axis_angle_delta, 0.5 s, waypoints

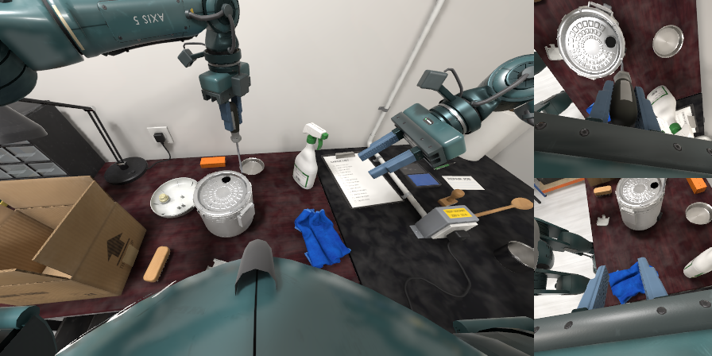R 368 -227 329, -1 71 -71, 100 1 0, 42. L 520 63 342, 2 0 -100, 85 -52 1, 28. Base. Head -2 47. Camera 109 -3 576, 68 -3 -74, -4 -100 0

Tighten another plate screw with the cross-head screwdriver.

right position: 0.0 0.0 0.0
left position: 0.1 0.8 0.3; rotation: -0.02 0.00 1.00 48.9; gripper: 0.1
base: 0.0 0.0 0.0
